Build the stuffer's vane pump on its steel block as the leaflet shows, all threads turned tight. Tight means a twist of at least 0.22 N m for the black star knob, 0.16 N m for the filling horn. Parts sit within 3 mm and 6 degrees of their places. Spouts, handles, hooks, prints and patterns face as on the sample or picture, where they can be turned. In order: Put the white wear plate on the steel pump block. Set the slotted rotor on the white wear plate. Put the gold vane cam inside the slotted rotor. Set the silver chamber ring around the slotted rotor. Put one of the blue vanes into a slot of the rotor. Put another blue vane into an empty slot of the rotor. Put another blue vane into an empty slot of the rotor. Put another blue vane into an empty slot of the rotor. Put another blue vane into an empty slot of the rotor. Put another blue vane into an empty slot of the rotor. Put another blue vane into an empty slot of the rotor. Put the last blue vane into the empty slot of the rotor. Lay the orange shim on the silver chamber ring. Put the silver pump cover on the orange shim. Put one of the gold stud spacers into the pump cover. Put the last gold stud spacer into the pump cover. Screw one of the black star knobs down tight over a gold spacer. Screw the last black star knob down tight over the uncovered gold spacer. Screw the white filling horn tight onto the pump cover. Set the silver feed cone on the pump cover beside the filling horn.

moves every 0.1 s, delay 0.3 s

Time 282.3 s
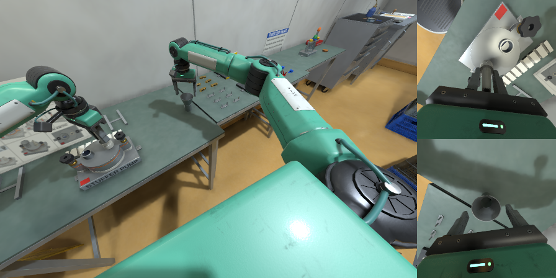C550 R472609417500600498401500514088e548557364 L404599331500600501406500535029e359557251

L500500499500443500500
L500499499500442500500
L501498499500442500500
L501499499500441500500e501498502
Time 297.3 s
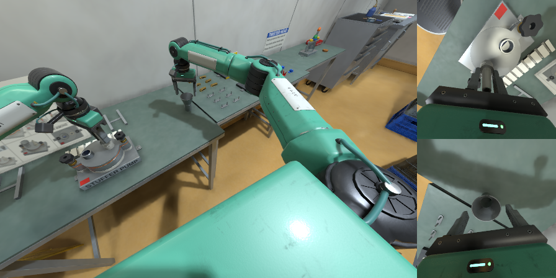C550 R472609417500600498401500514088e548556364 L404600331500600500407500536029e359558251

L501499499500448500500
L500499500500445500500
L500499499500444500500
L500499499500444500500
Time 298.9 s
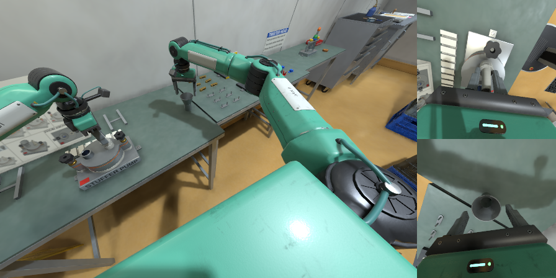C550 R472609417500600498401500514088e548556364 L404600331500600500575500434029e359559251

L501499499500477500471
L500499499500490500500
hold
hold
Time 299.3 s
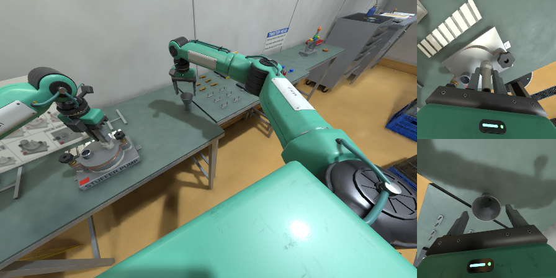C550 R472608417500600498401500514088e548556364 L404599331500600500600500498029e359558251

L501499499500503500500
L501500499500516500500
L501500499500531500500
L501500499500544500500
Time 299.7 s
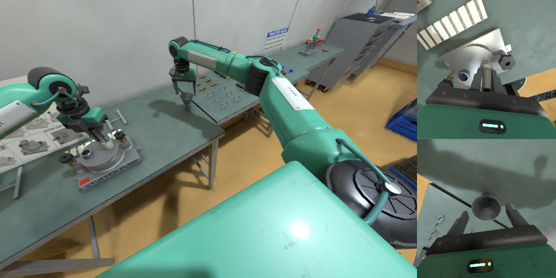C550 R472608417500600498401500514088e548556364 L404599331500600500600500507020e359558251

L501500499500551500500
L501500499500553500500
L501500499500554500500
L501500499500554500500
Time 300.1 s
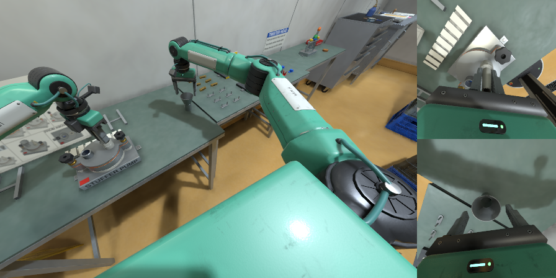C550 R472608417500600498401500514088e548556364 L404599331500600500592500461020e359558251

L501500499500554499500
L501500499500554499500
L501500499500554500500e500498500
L501500499500555500500
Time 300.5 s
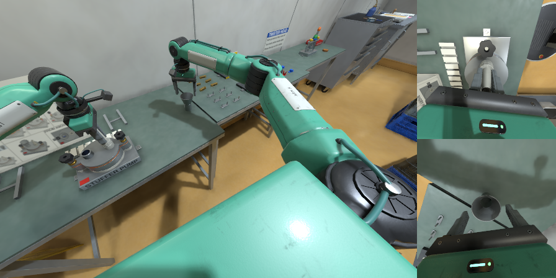C550 R472608417500600498401500514088e548556364 L404599331500600500539500408020e359558251

L501500499500554500500
L501500499500554500500
L501500499500554500500
L501500499500555500500
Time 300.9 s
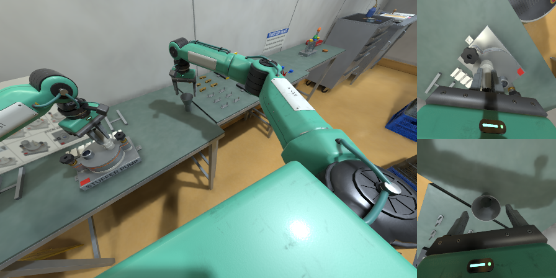C550 R472609417500600498401500514088e548557364 L404600331500600500463500407020e359559251

L501500499500550500500
L501500499500537500500
L501500499500522500500
L501500499500511500500
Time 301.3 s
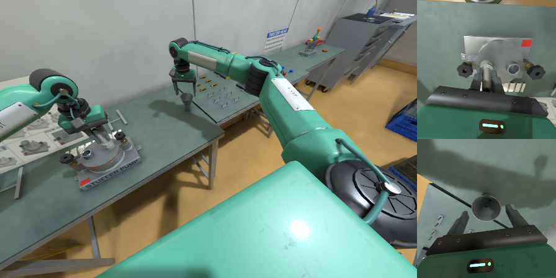C550 R472609417500600498401500514088e548557364 L404600331500600500409500459020e359559251

hold
hold
L501500499500500500512
hold
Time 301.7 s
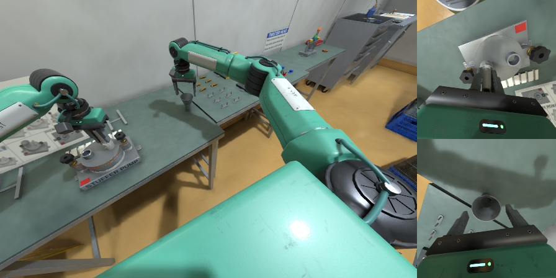C550 R472609417500600498401500514088e548557364 L404600331500600500401500486020e359559251

hold
hold
hold
hold
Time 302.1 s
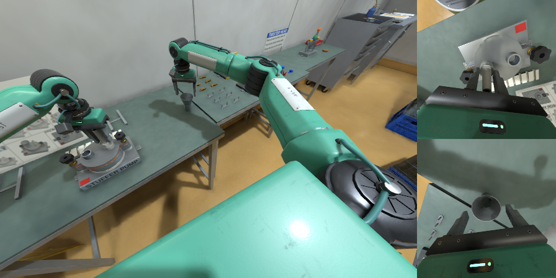C550 R472609417500600498401500514088e548557364 L404601331500600500401500486032e359559251

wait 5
R501501499505500499500 L500490499
R501503499510500499500 L500480500
R501508498511500499500 L500464500
R501512499509500499500 L500454497e503476504
R501514499 L498451487e498464492
R501512499 L495457475e493467481
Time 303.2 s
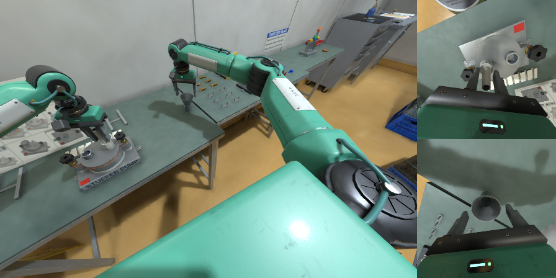C550 R472610417501600505401500514088e550557364 L404597331500600500401500486032e359557251

R500506499 L491475460
R500502498500500500460 L489494450
R500499499500500500460 L487505446
R500499499500500500460 L487508445
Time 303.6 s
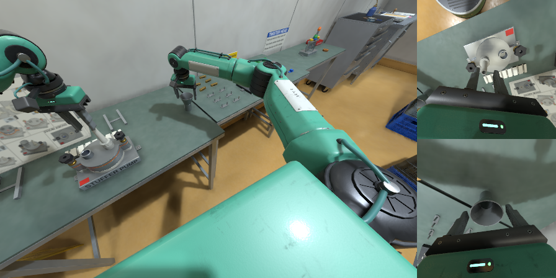C550 R472615417502599513401500514088e552558364 L403578326500600500401500486032e358544247

L488509445
L488509445
R501499499501500500460 L488509445
R501499499500500500490 L488509445
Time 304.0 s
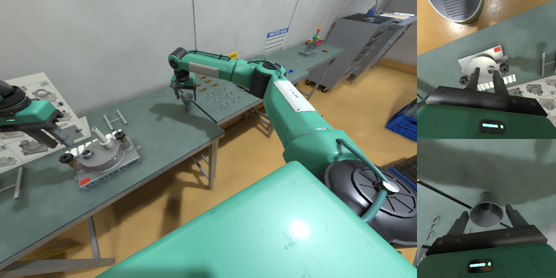C550 R472616417502599513401500514088e552559364 L398578306500600501401500486032e351546229

R501499499500500500490 L488509445e498507440
R501499499500500500490 L489510447e502506441
L491513454e505507448
L493517464e506508458
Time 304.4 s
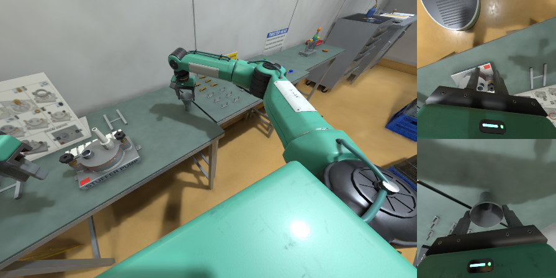C550 R472616417502599513401500514073e552559364 L393582283500600501401500486032e347550205

L496519479e505506475
L499517492
L501511498
hold
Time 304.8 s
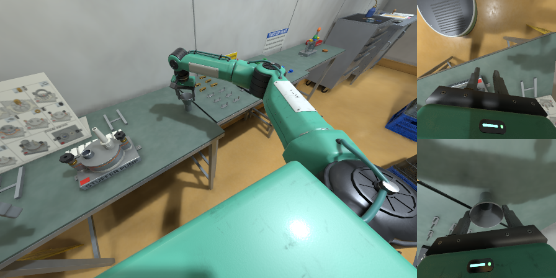C550 R472616418502599513401500514073e552559365 L389588265500600501401500486032e349553183

hold
hold
hold
R501499500
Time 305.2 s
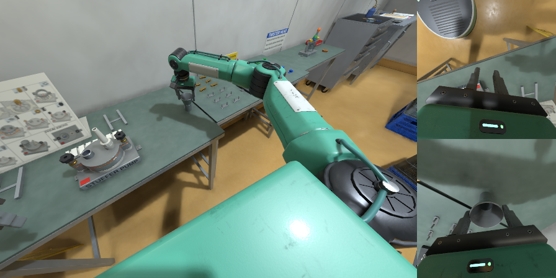C550 R472616418502599513401500514073e552559364 L389593262500600500401500486032e350554179

R502499501
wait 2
L501499500
hold
R501498500
R499492499
R494484497
R478480491
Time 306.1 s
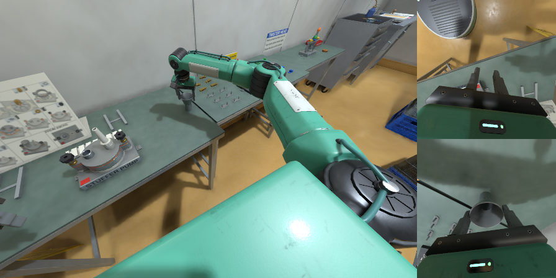C550 R472616418502599513401500514073e552559364 L389593263500600500401500486032e350554179

R462481484
R452483480500501500500e455490494
R450484480e453491492
R450484481501501500500e449490489
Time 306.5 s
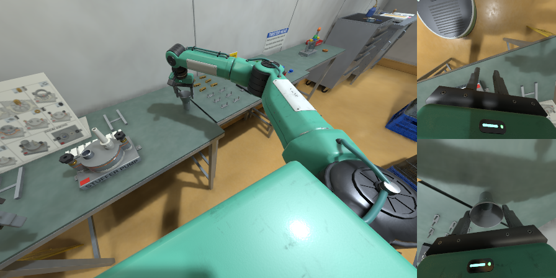C550 R468611417502599513401500514073e548557364 L389593262500600500401500486032e350554179

R451485481
R451484481
R452485480500501501500
R452485480
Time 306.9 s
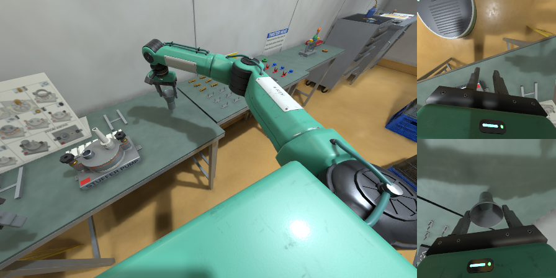C550 R448606409502599512401500516073e531554361 L389593262500600500401500486032e350554179

R451485480501501500500
R453484478501501500500
R455483474
R462483467
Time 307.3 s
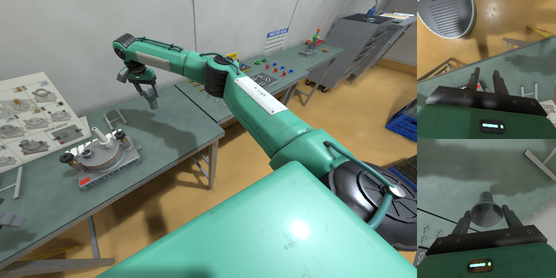C550 R427600401502599512401500517073e509551353 L389593262500600500401500486032e350554179

R470483459501501500500
R480484453e492490492
R487486449500501501500
R491486447499501501500
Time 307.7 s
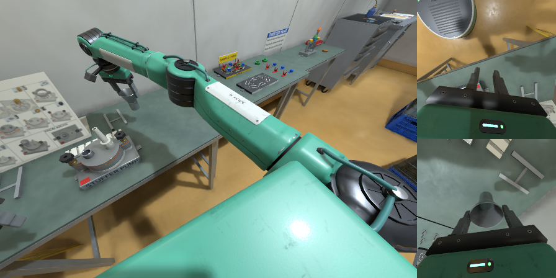C550 R408595390503599512402501518073e487547336 L389593263500600500401500486032e350554180

R491486446499501500500
R491485446
R491486446500501500500
R491485446e492493490
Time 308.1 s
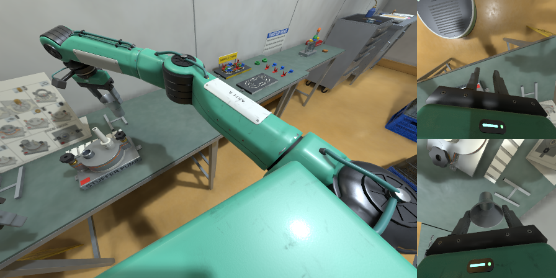C550 R400589370502599513402500519073e488544336 L389593263500600500401500486032e350554180

R491485446499501500500e490491486
R491485447500501500500e485491483
R491489448500501500500e485494482
R492502453500501500500
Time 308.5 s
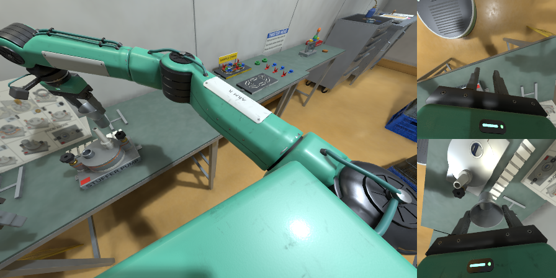C550 R396583348503599512402500520073e486541334 L389593263500600500401500486032e350554180

R494516462
R498523478
R501520492
R502511500
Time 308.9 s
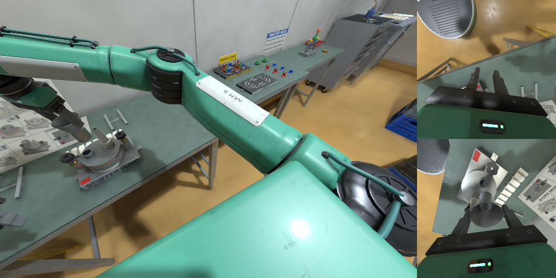C550 R391580328503599512402501522073e481539328 L389593263500600500401500486032e350554180

hold
hold
hold
hold
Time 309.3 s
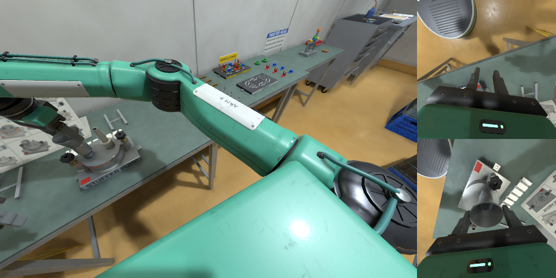C550 R391588322504599512402501522073e480544328 L389593263500600500401500486032e350554180

hold
R503497500
hold
hold
R502498499500501500500
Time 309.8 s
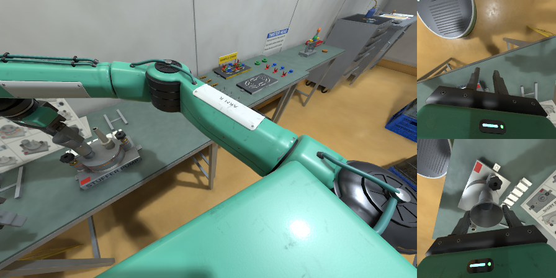C550 R390588322504599512402501522073e480544328 L389593263500600500401500486032e350554180

hold
hold
hold
hold
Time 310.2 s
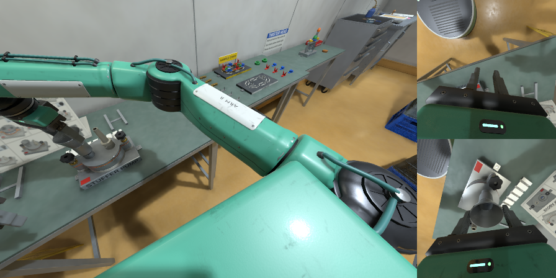C550 R391588322504599512403501522073e480544328 L389593263500600500401500486032e350554180

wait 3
R501499499
R501499499501500501500
R502500499
R502501499
R502503499
R502503499
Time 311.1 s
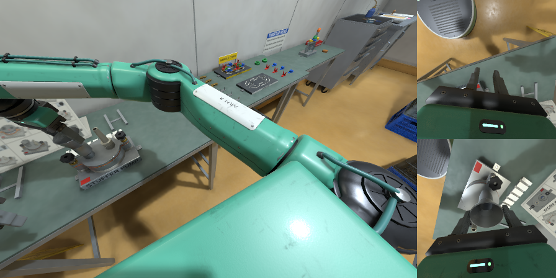C550 R391589322503599512403500523073e480544328 L389593263500600500401500486032e350554180

R502503499
R502503500
R502504500
R502504499
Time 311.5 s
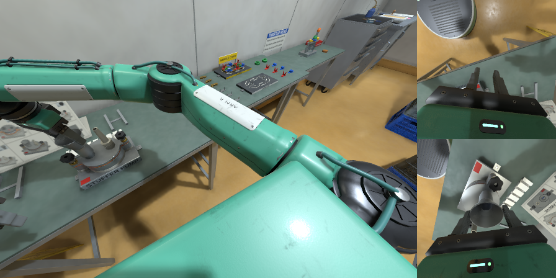C550 R391591322503599512403500523073e481545329 L389593263500600500401500486032e350554180

R501504499
R501504499
R502504499
hold
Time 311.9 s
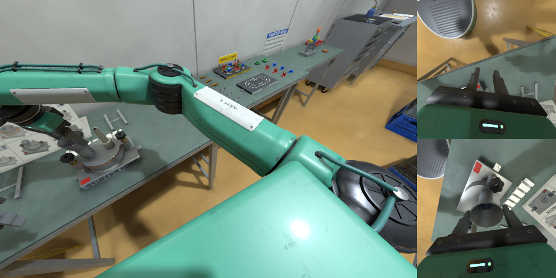C550 R391593322503599512403500523073e481547329 L389593263500600500401500486032e350554180

R502499500
hold
hold
R501499500500500500511
hold
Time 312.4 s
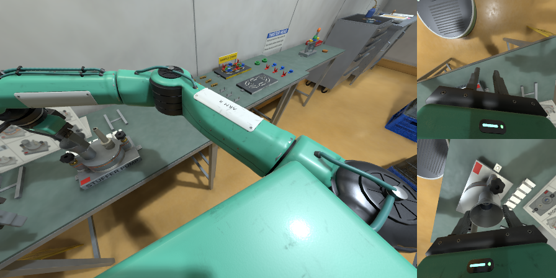C550 R391595322503599512403500523073e481548329 L389593263500600500401500486032e350554180

hold
hold
R502499499
hold
